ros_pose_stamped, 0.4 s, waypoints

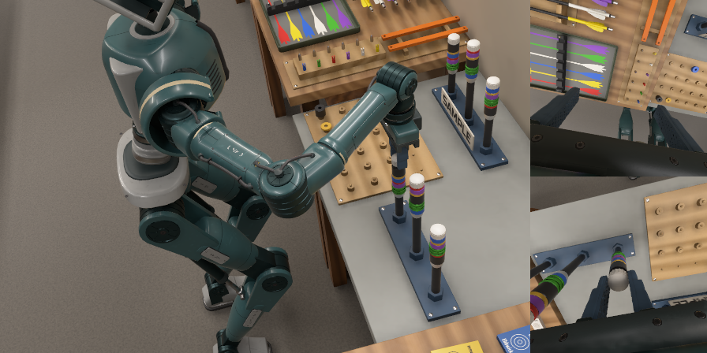R 465 -348 995, 0 1 -100, -3 100 1, 28. L 508 303 1176, 0 0 -100, 0 -100 0, 110. Base. Camera 139 -1327 2049, 3 70 -72, 97 -20 -16
right_pose: {position: {x: 0.4649, y: -0.3480, z: 0.9948}, orientation: {x: -0.015, y: 1.000, z: 0.003, w: 0.002}}
right_gripper: {position: 0.0277}
left_pose: {position: {x: 0.5075, y: 0.3027, z: 1.1763}, orientation: {x: 1.000, y: 0.001, z: 0.000, w: 0.000}}
left_gripper: {position: 0.1100}
base: {forward: 0.0000, left: 0.0000, turn_left: 0.000}

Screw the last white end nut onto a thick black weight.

right_pose: {position: {x: 0.4646, y: -0.3479, z: 0.9895}, orientation: {x: -0.015, y: 1.000, z: 0.003, w: 0.002}}
right_gripper: {position: 0.0153}
left_pose: {position: {x: 0.5076, y: 0.3027, z: 1.1762}, orientation: {x: 1.000, y: 0.000, z: 0.000, w: 0.000}}
